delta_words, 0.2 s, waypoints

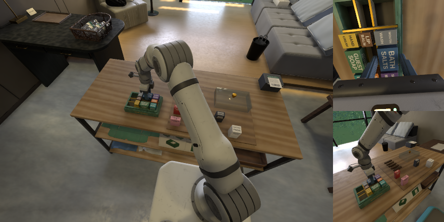R -120 690 611, 0 100 0, 20 0 98, 50. Base. Camera 769, 0 82 57, 100 0 0

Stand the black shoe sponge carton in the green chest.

R right 9 up 24 near 4 tipaway 0 B500500500
